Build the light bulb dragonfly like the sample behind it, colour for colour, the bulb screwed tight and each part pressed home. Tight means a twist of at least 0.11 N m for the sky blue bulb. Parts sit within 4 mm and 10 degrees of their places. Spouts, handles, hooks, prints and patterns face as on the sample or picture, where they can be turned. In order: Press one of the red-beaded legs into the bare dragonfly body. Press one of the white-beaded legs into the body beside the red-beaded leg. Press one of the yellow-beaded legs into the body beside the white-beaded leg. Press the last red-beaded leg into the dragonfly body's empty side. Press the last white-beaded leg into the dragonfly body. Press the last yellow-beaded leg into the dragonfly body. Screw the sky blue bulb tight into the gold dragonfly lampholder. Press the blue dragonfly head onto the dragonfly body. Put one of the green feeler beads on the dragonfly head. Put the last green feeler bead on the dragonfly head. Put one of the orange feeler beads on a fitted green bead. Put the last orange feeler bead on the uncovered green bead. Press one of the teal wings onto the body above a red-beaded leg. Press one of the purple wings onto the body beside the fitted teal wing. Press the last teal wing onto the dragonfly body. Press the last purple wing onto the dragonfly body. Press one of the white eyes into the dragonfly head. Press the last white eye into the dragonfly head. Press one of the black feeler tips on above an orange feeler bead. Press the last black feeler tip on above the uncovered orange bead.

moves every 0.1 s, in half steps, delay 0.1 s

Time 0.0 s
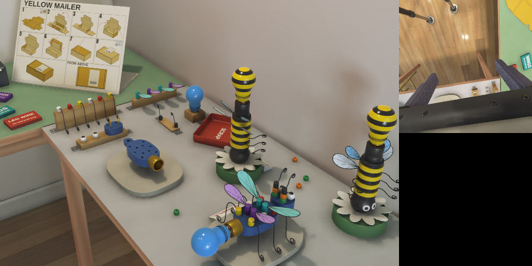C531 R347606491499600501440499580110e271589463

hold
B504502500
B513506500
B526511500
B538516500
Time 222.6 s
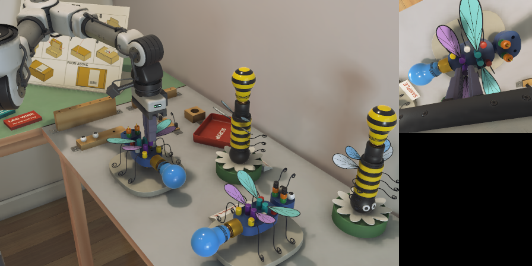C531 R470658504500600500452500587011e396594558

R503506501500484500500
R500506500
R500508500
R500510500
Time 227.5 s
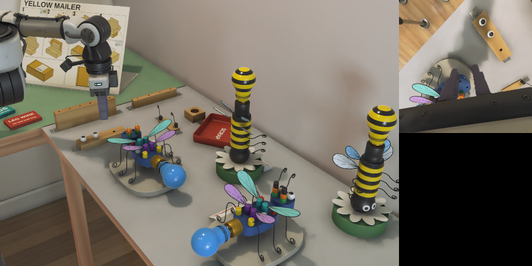C531 R432658530501600500494500600026e341601540

R418584552503534501500
R438572542500526500500
R462548527500516500500
R482526513
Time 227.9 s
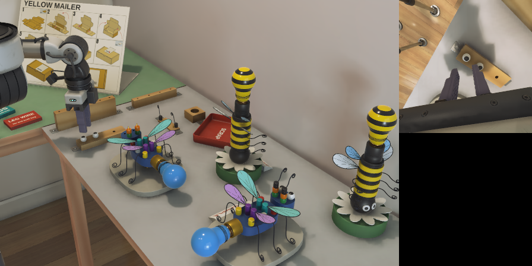C531 R418672539501600499513501599026e328609527

R495510503503502501500
R500504500
hold
hold
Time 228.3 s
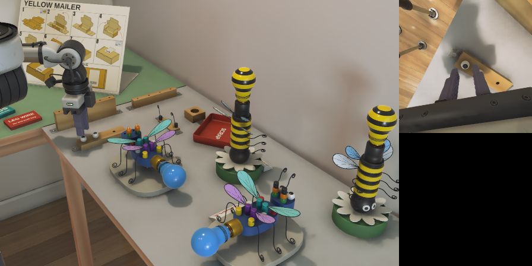C531 R417674539500600501514499599026e327609527

R498506501
R495514503
R496522502
R500528500
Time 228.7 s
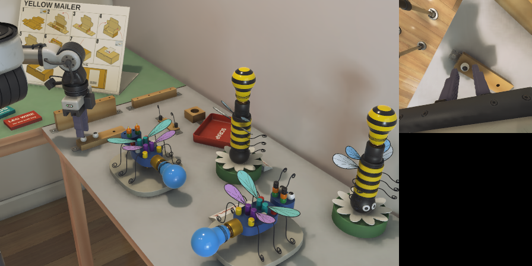C531 R417676540500600500514500599026e327610526

R500524500e503508501
R499518498498500501500e501502502
hold
R500504500
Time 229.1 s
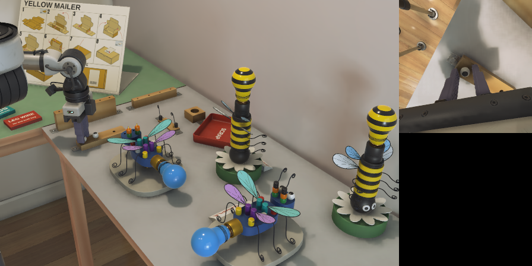C531 R417680540500600500514500599026e327612527

hold
R500500500500500500474
hold
hold
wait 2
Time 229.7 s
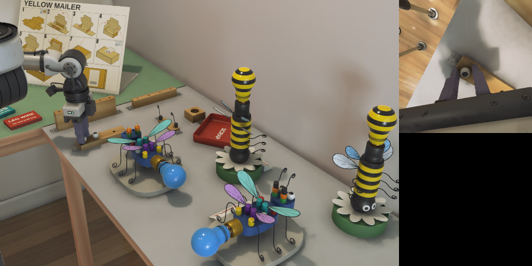C531 R417680540500600500514500599019e327612527

hold
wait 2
R500490500
R502476499
R511450495500504500500
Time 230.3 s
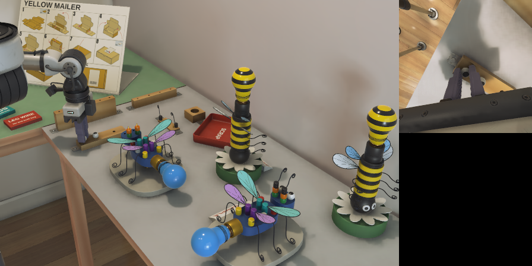C531 R417679540500600500514500599016e327611527

R526428485500508500500
R553418471500518500500
R580424458500526500500e574462574
R600448449500532500500e603472589
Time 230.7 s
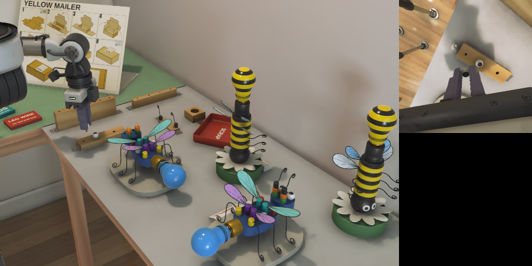C531 R424664535500600500523500597016e336604536

R607472446500536500500
R597490448499534498500
R581496456499526498500
R553500471499516498500e571494529
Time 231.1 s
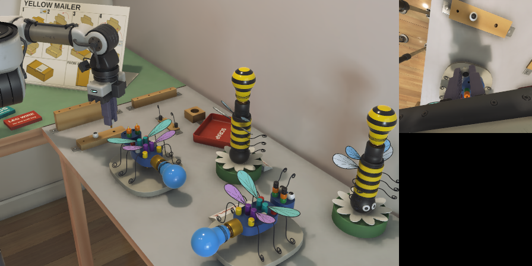C531 R445659524500600500545500589016e360602551

R529502486500510500500e536494516
hold
R502500499
hold
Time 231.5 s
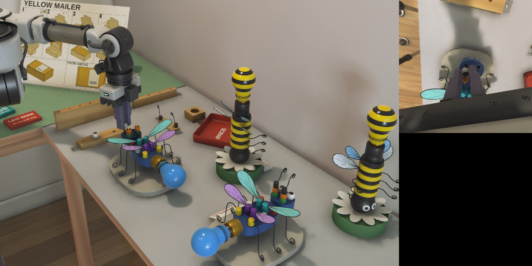C531 R451659521500600500551500586016e365601553

hold
hold
R499504503506500495500
R500508504511500490500
R499510503509500491500
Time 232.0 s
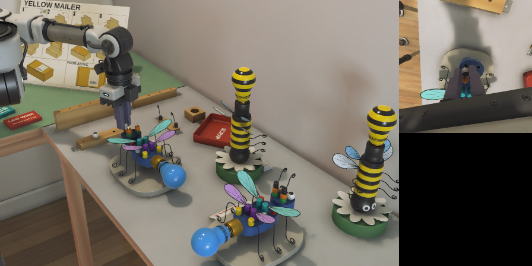C531 R451659522502600503551496586016e364602553

R500510500
R500512500
R500512500
R500512500
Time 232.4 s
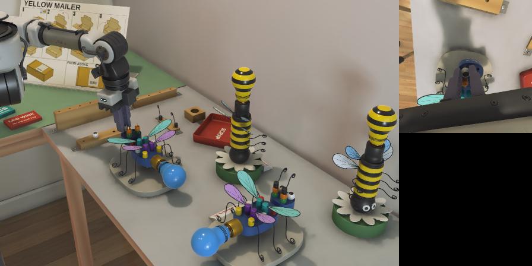C531 R450662522505600506551492586016e363603552

R501512502
R500512500
R500512500
R500514500
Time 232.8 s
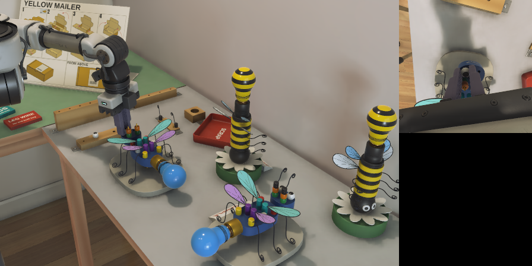C531 R450664522505600506551492586016e363604552

R501518502
R501522502
R501528502
R501502502
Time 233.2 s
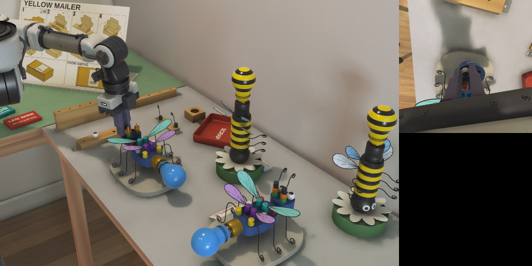C531 R450664522505600506551492586016e363604552

hold
hold
hold
hold
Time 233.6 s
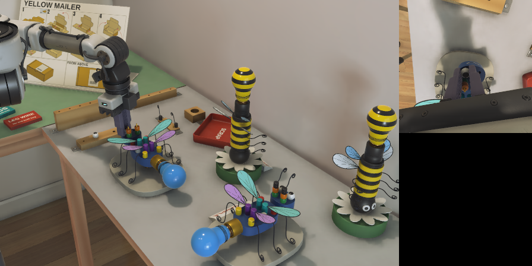C531 R450664522505600506551493586015e363604552

hold
R500496500
hold
R500498500
R500500500
hold
R500502500
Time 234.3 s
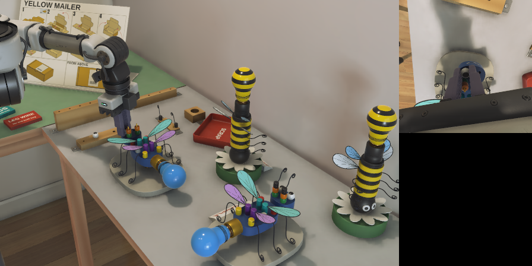C531 R450664522505600506551493586015e363604552

hold
hold
R500502500500500500510
R500502500500500500506
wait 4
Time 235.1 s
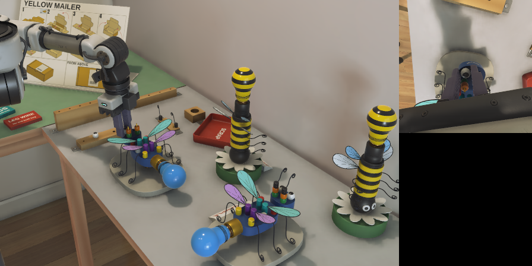C531 R450664522505600506551493586021e363605552

R500494500
R498486501
R492476506500506500505
R480470514500514500500
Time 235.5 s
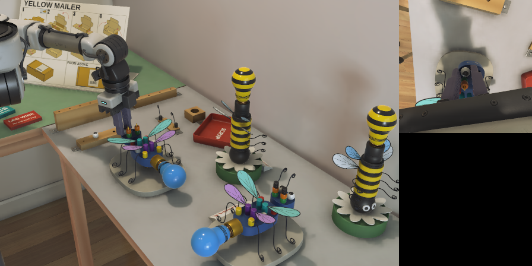C531 R450662522505600505552493585021e362603552

R462476531498526501500
R442490551497540504500
R429510566496552506500e410500449
R423532571496556506500e416506444
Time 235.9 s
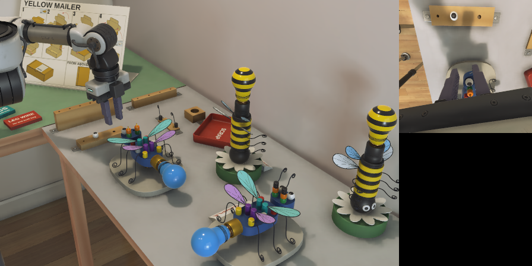C531 R439659532504600503573495568026e347602544

R426552568498554505500e429516447
R437566558497548504500e449522457
R453560542499534503500
R473540523501520502500
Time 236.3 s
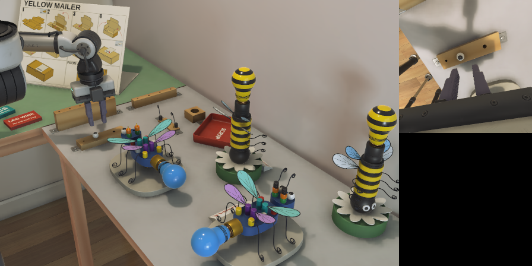C531 R426671544501600499591500541026e335606535

R490518511
R497506504501502502500
hold
hold
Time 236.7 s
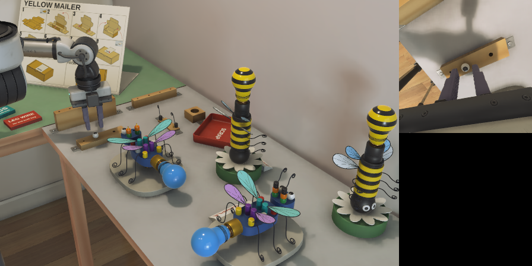C531 R424674546500600500593500538026e334607534

R500506500
R498516501
R498524501
R500528500
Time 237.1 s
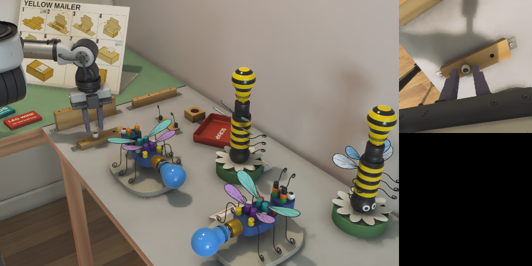C531 R424677546500600500593500538026e334608534

R502524499
R502518499
R500510500
hold
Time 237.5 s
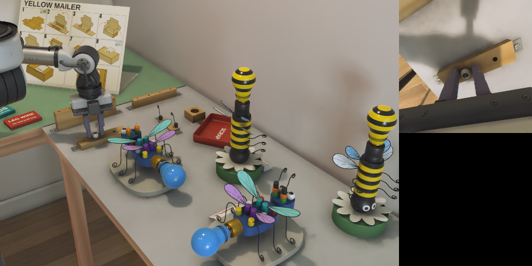C531 R424681546500600500593500538026e335611534

hold
R500498500500502500474
hold
R500500500500500500500
hold
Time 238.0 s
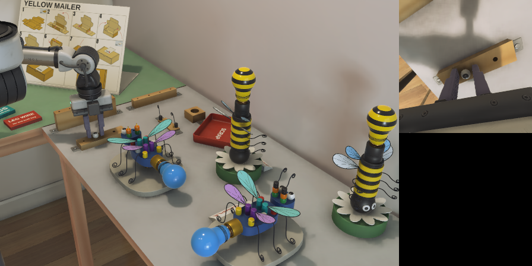C531 R424680546500600500593500537017e335610534

hold
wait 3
R500492500
R502478499
R511452495500504500500
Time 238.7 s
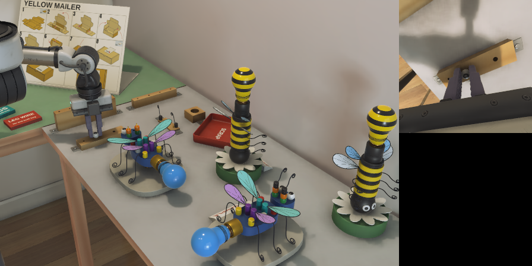C531 R424679546500600500593500537015e335610534

R525430486500512500500
R549418473500524500500
R573422457500536500500e567460555
R594446445500544500500
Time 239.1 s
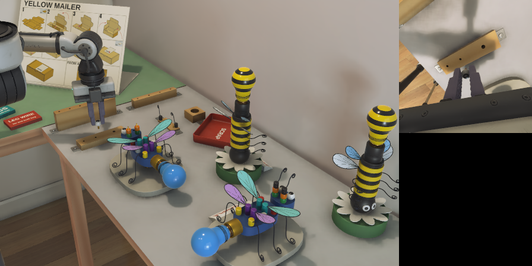C531 R432665542500600500597500526015e343602541

R601472442500546500500
R592490446500542500500e609494555
R576496455499536498500e593492538
R548500471499524498500e557500522
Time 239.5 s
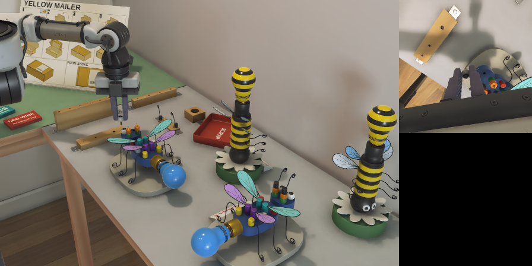C531 R451659530499600501600501495015e365600553

R525500486499512498500e527502510
R509500496
hold
R500500500
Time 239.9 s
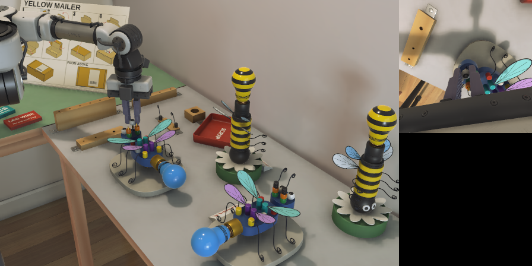C531 R456659527500600500599500486015e369600554

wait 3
R500502500
R503504501
R503506501
R500510500
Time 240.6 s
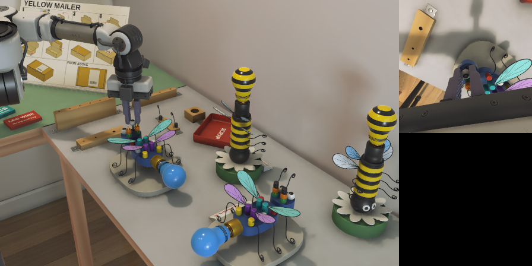C531 R456660527500600500599500487015e369600554

R500512500
R500512500
R500512500
R500512500
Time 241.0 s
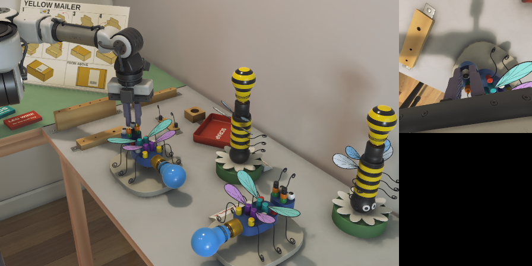C531 R456662527500600500599500486015e369602554

R500512500
R500512500
R500514500
R500518500
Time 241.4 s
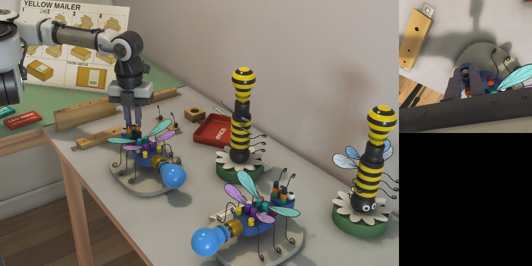C531 R456664527501600500599499487015e369603554

R499522498
R499526498
R501502502
R500502500
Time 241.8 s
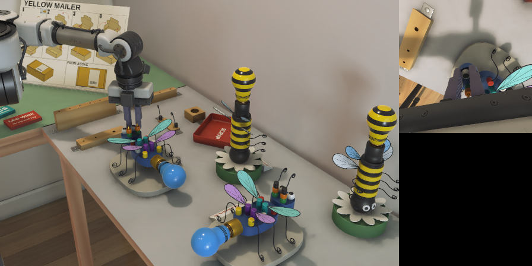C531 R456664527501600500599499487016e369603554

hold
hold
hold
hold
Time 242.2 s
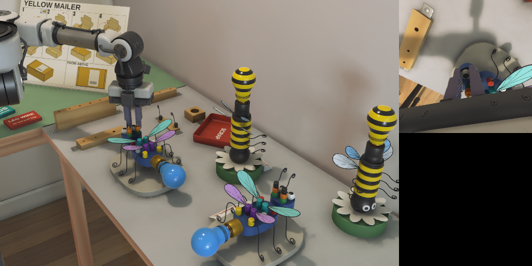C531 R456664527501600500599500487015e369603554

R499500498
R499498498
R499500498
R499504498
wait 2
R500500500500500500500
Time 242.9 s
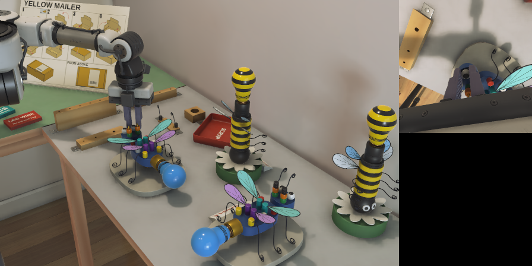C531 R456664527501600501599499486015e369603554

hold
hold
hold
R500500500500500500510
R500500500500500500506
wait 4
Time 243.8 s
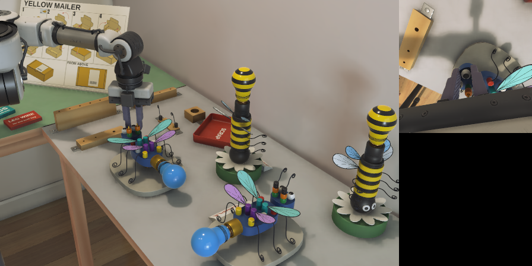C531 R456664527501600501599499487021e369603554

R500496500
R501486502498498501500
R505472511499494503500
R519460531499484503500
R535460556500470500500
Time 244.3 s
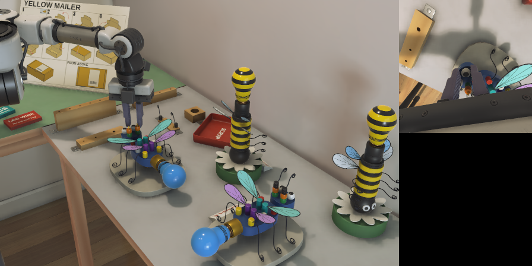C531 R457660529500600500599500490021e371600555

R554476583500456500500e537482509
R565496602500446500500e552490511
R570512613500442500500e559506512
R570532611500442500500e561518511
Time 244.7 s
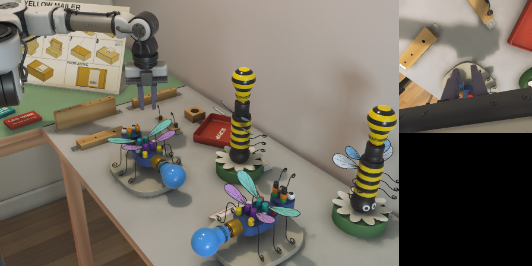C531 R469656547500600500597500523021e380599557

R563560601500448500500
R551574580502458499500
R532560549502472499500
R515536524502486499500
